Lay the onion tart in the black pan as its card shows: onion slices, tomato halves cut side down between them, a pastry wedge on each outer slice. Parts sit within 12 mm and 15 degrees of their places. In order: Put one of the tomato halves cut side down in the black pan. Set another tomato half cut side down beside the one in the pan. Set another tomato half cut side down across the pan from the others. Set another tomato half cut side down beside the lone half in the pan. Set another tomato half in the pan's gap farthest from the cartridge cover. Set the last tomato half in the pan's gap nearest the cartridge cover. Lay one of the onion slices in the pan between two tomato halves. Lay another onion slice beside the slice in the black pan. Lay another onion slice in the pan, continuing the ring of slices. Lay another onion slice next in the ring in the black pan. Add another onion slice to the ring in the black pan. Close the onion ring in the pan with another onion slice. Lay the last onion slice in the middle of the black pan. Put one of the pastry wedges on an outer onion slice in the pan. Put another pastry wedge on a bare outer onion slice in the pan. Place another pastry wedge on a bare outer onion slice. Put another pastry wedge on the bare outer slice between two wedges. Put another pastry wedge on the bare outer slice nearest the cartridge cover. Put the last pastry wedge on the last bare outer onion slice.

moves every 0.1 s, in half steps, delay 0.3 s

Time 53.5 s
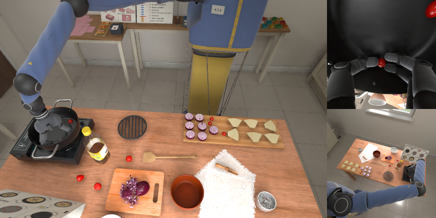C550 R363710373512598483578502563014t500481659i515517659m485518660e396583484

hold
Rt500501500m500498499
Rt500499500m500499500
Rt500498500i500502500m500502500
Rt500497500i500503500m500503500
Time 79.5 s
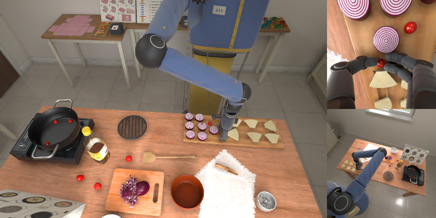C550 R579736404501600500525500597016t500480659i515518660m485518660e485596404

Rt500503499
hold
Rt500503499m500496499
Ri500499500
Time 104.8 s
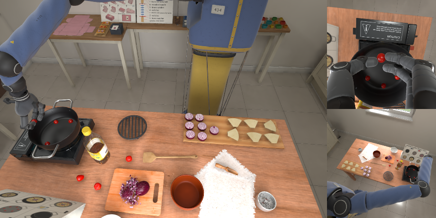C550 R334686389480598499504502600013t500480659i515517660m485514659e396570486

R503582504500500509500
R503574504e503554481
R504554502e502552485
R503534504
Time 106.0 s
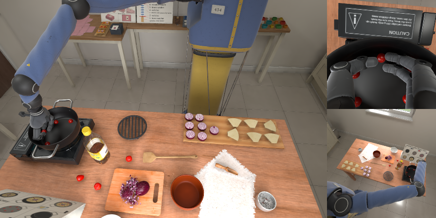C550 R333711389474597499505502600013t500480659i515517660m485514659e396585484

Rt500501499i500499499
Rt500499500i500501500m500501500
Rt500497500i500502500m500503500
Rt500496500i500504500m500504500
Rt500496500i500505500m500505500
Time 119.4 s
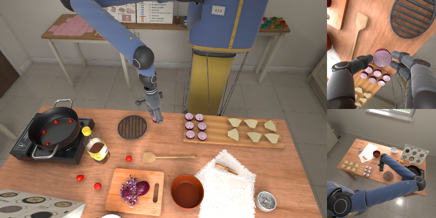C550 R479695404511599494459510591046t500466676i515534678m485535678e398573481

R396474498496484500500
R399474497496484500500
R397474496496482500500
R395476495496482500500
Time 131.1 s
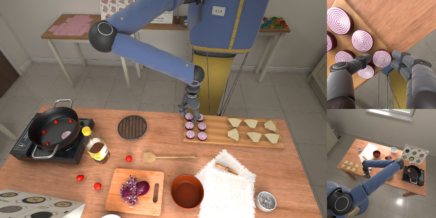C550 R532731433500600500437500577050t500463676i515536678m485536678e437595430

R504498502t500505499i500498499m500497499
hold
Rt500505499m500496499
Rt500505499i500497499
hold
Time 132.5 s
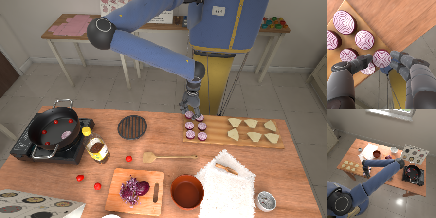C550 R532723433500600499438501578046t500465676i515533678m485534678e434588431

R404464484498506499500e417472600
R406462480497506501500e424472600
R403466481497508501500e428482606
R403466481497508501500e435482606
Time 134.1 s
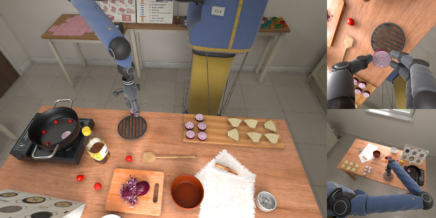C550 R448693414502599489459510590046t500465676i515533678m485534678e389575510

R403474476496510500500
R403474476496510500500
R403474476496510500500
R403476476496510500500
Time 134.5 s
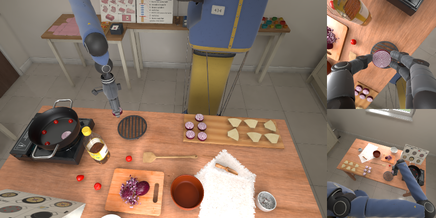C550 R426688409502599486466513593046t500465676i515533678m485534678e387576519

R404476475497508501500e500496500
R405476470497508501500e501494489
R405478468496510500500e502494483
R404482467496510500500e504492477
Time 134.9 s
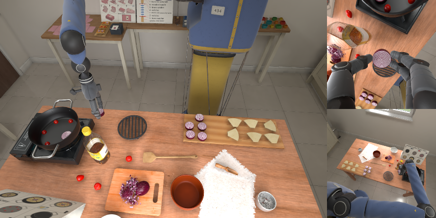C550 R404683403503599484473517595046t500465676i515533678m485534678e386576522

R406484464495508502500e506490464
R408486460495508502500
R410490457497508501500
R411496451497506501500
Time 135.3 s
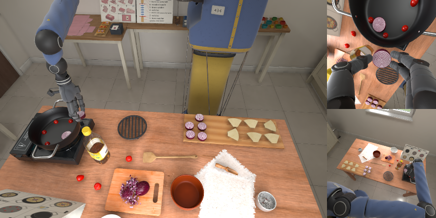C550 R382680395503598481479519596046t500465676i515533678m485534678e387574518

R423502449496506503500
R437506452496506503500
R461508463497506501500
R478506474497506501500
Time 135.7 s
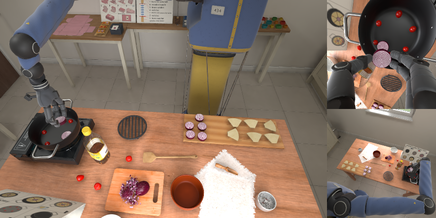C550 R362679384504598479484521596046t500465676i515533678m485534678e390573505

R490502485496504503500
hold
hold
R504496502
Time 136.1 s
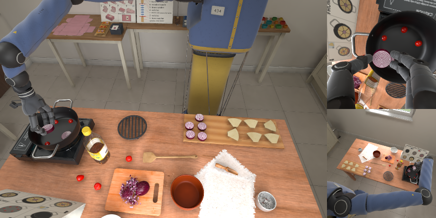C550 R353682376503597478488523597046t500465676i515533678m485534678e392574497

hold
hold
hold
hold
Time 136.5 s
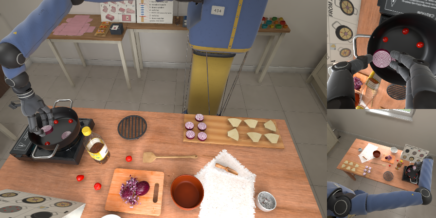C550 R353682376502597477488523596046t500465676i515533678m485534678e392574497

hold
hold
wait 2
R504494505
hold
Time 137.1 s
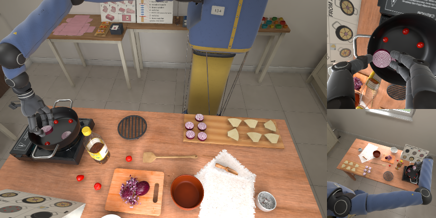C550 R353682376502597477488523596046t500465676i515533678m485534678e392574497

hold
R504496502
R502500501
R502520501
R502544501
R502564501501500498500e507526470
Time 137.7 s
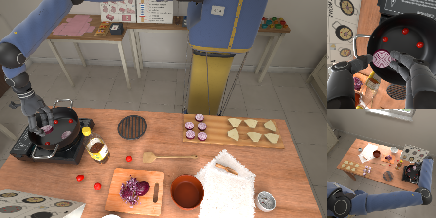C550 R353682376502597477488523596046t500465676i515533678m485534678e392574497

R502572501e507528470
R501564503
R503550504
R504530502
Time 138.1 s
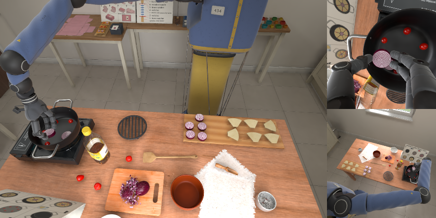C550 R353693376503597478488523597046t500465676i515533678m485534678e393578493

R504520505
R503510504
R503504504
hold
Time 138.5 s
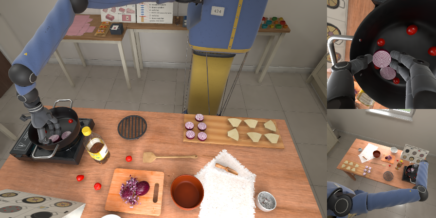C550 R353704376503597477488523597046t500465676i515533678m485534678e393582492

R504498502
hold
hold
Rt500504499i500499500m500497500
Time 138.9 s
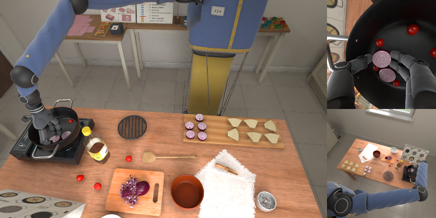C550 R353705376503597477488523597046t500465676i515533678m485534678e393583492

Rt500501500m500499500
Rt500499500i500501500m500501500
Rt500498500i500502500m500502500
Rt500497500i500504500m500504500
hold
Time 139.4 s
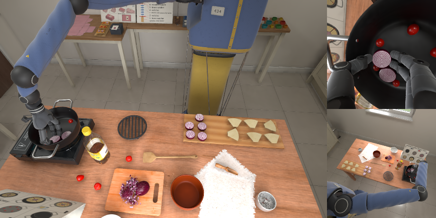C550 R353705376503597477488523597047t500464676i515533678m485534678e393583492

hold
Ri500503501m500503501
Ri500503501m500504501
Ri500504501
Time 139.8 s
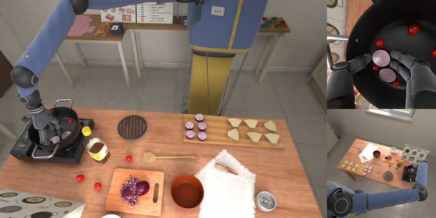C550 R353705376503597477488523597052t500461676i515535678m485536678e393583492

R503496504i500504500
R503490504m500504500
R502480505
R500460512m500501500
R504442523500502500500m500499500
R515424538500504500500i500499500
R535420553501506498500
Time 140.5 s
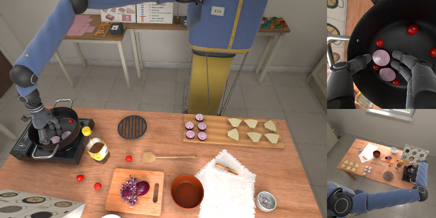C550 R352703376503597477488523597056t500461676i515539678m485540678e392581494

R558432560502510496500m500499500
R578452561505510496500e488490564
R591466562505510496500
R598472559505512496500
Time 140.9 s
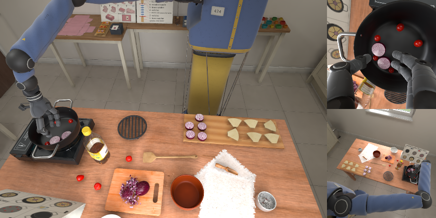C550 R357688385502597477492524597055t500461676i515538678m485539678e388577510

R599482557505514496500
R603486550505514496500
R607496543507514495500
R611502534507514495500
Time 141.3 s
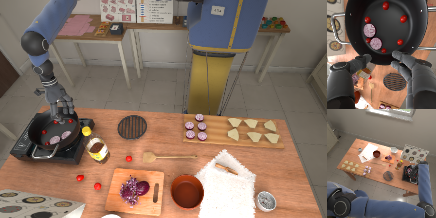C550 R376681398502598478501522598055t500461676i515538678m485538678e386578525

R615508527506514494500e501500494
R615512523505516496500e500494491
R612514516505516496500
R613518514505518496500
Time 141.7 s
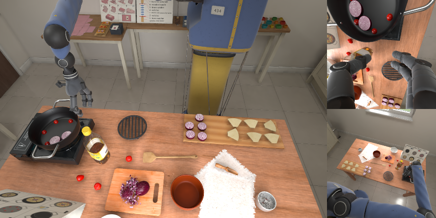C550 R398681407502598482512518598055t500461676i515538678m485538678e385580529

R614518513505518496500
R612520512505518496500e506492451
R613522510505518496500e509488443
R612520507505518496500e511490438
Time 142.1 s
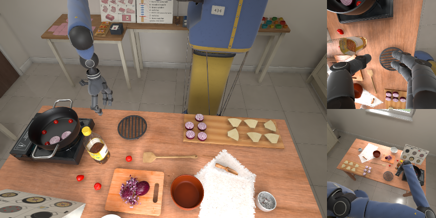C550 R425685411501599484527515595055t500461676i515538678m485538678e386578523

R613520505505518496500e514494430
R613522505505518496500e517496423
R612524505505516496500e523496417
R612526505504516497500e524500415
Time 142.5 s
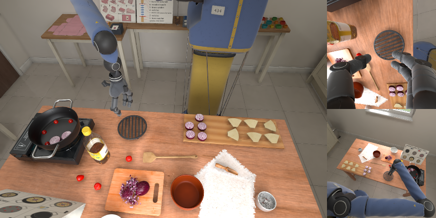C550 R446690413501599487539511591055t500461676i515538678m485538678e389576508

R612524505504518497500e530502409
R613524503504518497500e538504402
R613526503504518497500e541512404
R611524502504518497500e550512402
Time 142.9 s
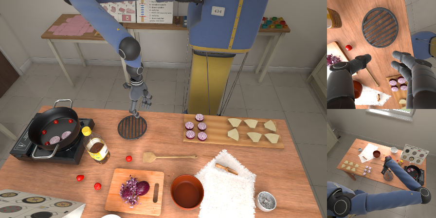C550 R470695414501600490551508586055t500461676i515538678m485538678e395574487

R609524501504516497500e554512402
R611526502504516497500e561520401
R611526502504516497500e567524404
R609528501503514499500e570522406
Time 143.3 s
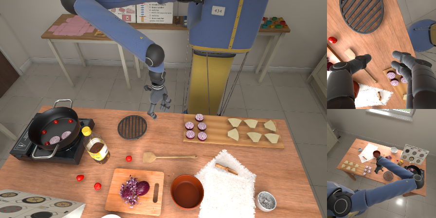C550 R494702414501600493563505578055t500461676i515538678m485538678e407576463

R610526499503514499500e575524409
R612528500503514499500e576530416
R611528502503514499500e583536420
R608526498503512499500e585534424
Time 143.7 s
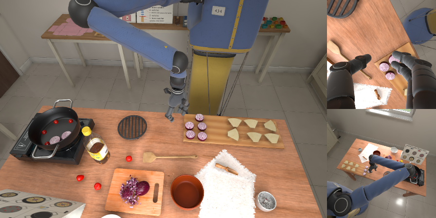C550 R517708414500600496571503570055t500461676i515538678m485538678e425580441

R591524500503512499500e571530441
R575518500501512498500e555524457
R551514503501510498500e534520475
R531504501501508498500
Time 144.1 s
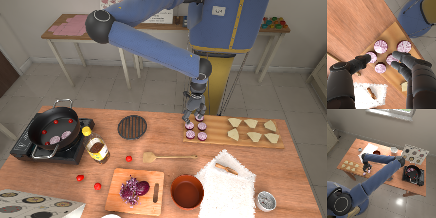C550 R540714414500600499578501563055t500461676i515538678m485538678e445586424

R518500501
hold
hold
hold
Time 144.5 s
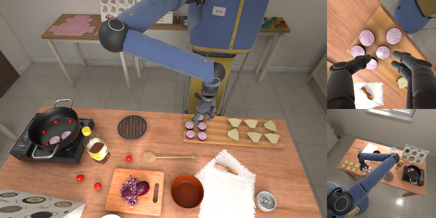C550 R550717414500600500582500557055t500461676i515538678m485538678e451589419

hold
hold
hold
R500500500
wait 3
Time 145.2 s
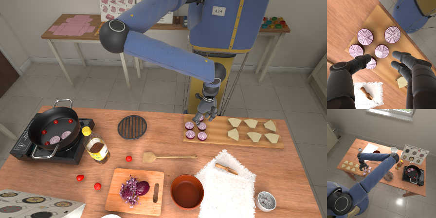C550 R550718414501600500582499557055t500461676i515538678m485538678e451589419

R502514505499502502500t500496500i500504500m500503500
R501532507499504502500
R502540505500504500500m500503500
R501538503500504500500
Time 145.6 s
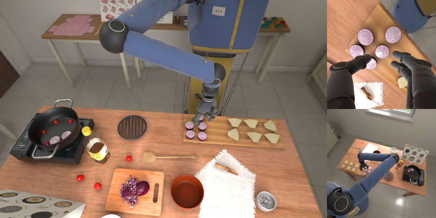C550 R550719414500600500583500556056t500460676i515539678m485539678e451590419

R501534503
R503528504
R503518504
R504508502
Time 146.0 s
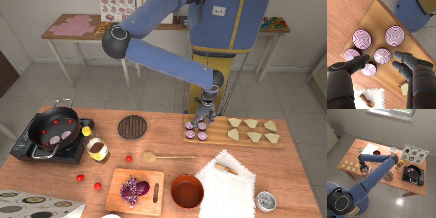C550 R550728415500600500584500554062t500457676i515541678m485541678e452597419

R502502501
hold
hold
hold
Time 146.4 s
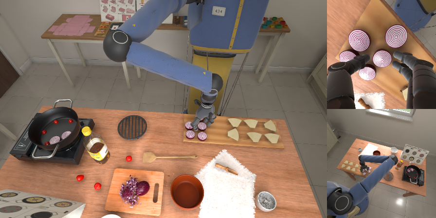C550 R550731415500600500584500554062t500457676i515541678m485541678e452599419

Rt500508500i500492500m500492500
Rt500501500i500499500m500499500
Rt500504500i500497500m500497500
Rt500505500i500495500m500495500
Rt500505500i500495500m500495500
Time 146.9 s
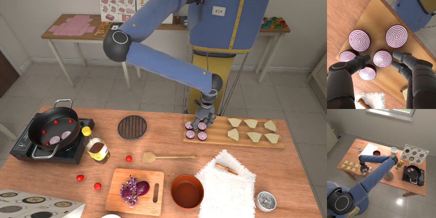C550 R550731415500600500584500554055t500460676i515538678m485538678e452599419

Rt500505500i500495500m500495500
Rt500501500i500499500m500499500
Rt500504499i500498499m500497499
Rt500505499i500497499m500496499
Rt500506499i500496499m500495499
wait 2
R504490502
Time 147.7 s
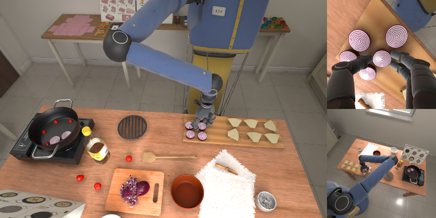C550 R550731415500600500584500554046t500465677i515534678m485535678e452599419

R504478502e497482501
R503458504e497466501
R496442503499500502500
R462438499
R424444497499500502500
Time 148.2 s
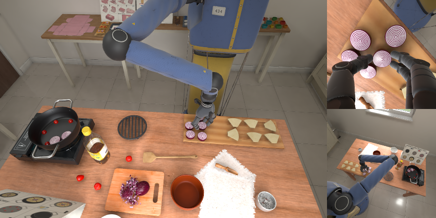C550 R550726415500600500584500554046t500465677i515533678m485535678e452595419

R401452498499500502500e414456565
R396460498500498504500
R396464498
R396466498498500504500
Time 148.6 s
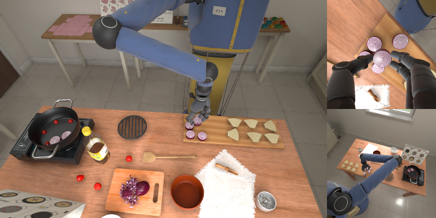C550 R535715414499600499584502554046t500465677i515533678m485535678e439585428

R397468496498500504500e421474585
R395470497500498504500e429474584
R396470498498498504500e433480589
R394470498497500505500e436486591
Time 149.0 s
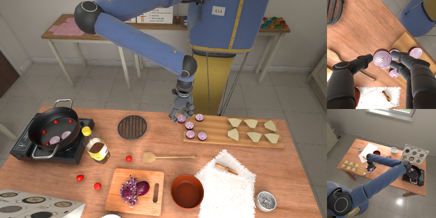C550 R512708413497600498584504555046t500465677i515533678m485535678e421579445

R395472499e445488586
R395470497500500504500e446488589
R395472497497498505500e450492591
R395472497e460496585
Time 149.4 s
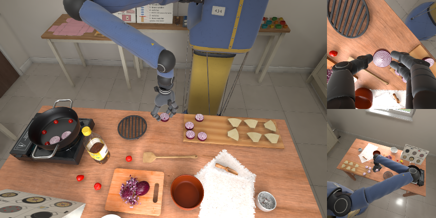C550 R488702412495600496583506555046t500465677i515533678m485535678e407575464

R395472497497500505500e464498583
R395474497e468500578
R395474495497500505500
R395474492497498505500
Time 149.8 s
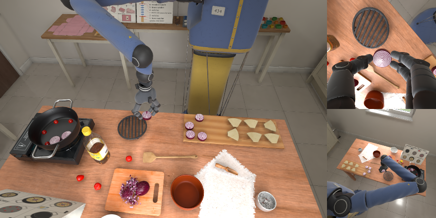C550 R464696410493600494582509556046t500465677i515533678m485535678e397573484

R395474492499498506500
R395476492499500506500e483504555
R396478490497500505500e486504550
R397478489497498505500e488504546
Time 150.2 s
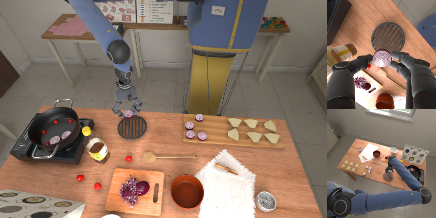C550 R441691408491599493581512557046t500465677i515533678m485535678e391574499

R395478488497498505500e491502541
R396480486497500505500
R395480483497500505500
R396482481
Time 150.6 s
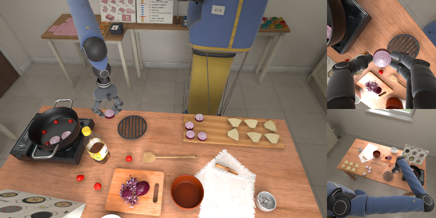C550 R417688405489599491581514558046t500465677i515533678m485535678e389574509

R397482480497500505500
R395482479497500505500e500498500
R396486477497498505500e502492492
R396486473497498505500
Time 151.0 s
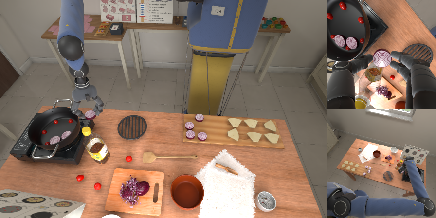C550 R393684400487599490580517557046t500465677i515533678m485535678e388575513

R398488474497500505500
R398490469497500505500
R398492466497500505500
R403494465497500505500e513498448
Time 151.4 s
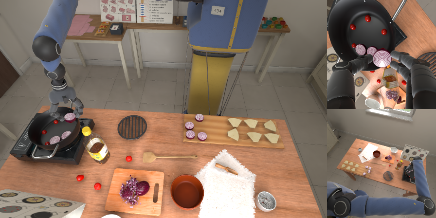C550 R370682394485598488579519558046t500465677i515533678m485535678e388574510

R415494467497500505500e515496444
R437496474499500506500
R458496481497500505500
R475496488497498505500
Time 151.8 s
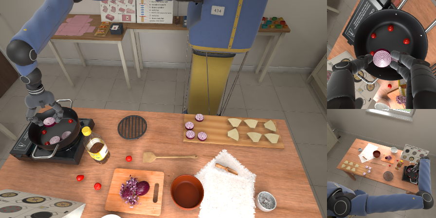C550 R348682386484598487579521558046t500465677i515533678m485535678e391573501

R491494495
hold
hold
hold
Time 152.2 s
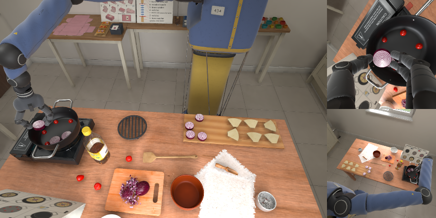C550 R341682383482597486578523559046t500465677i515533678m485535678e392573497

hold
hold
hold
hold
hold
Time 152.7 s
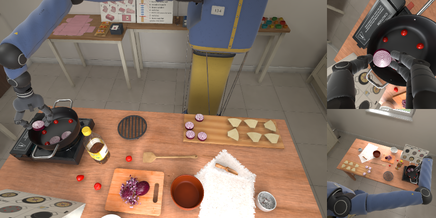C550 R341682383481597486578524559046t500465677i515533678m485535678e392573497

R505494503
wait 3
R502520501
R502546501
R502564501499502502500
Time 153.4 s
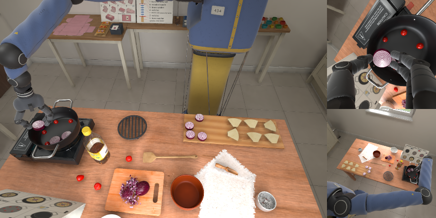C550 R341682383481597486578524559046t500465677i515533678m485535678e392573497

R500568500
R503564504
R504550505e505520482
R505532503
